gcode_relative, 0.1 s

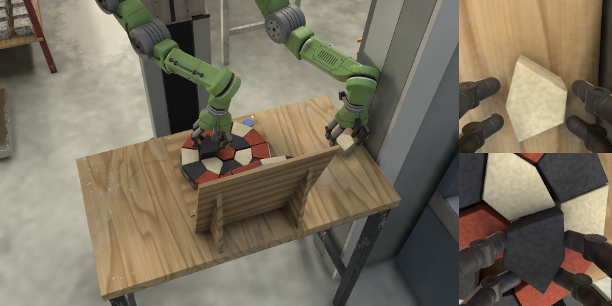R 469 -37 73, -10 -16 -98, -30 -94 18, 44, tips 19 -30 146, 18 30 146, -18 22 146, -18 -21 145. L 572 380 36, 0 0 -100, 12 99 0, 61, tips 18 38 146, 18 -39 147, -18 -37 146, -18 37 146. Base. Camera 1379 -287 1161, -60 21 -77, 33 94 0

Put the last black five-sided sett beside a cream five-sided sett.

T1 G91 G1 X-1.0 Y-1.0 Z-0.7 A1.9 B-1.1 C-0.1 S29.2
T2 G91 G1 X0.2 Y0.3 Z-0.5
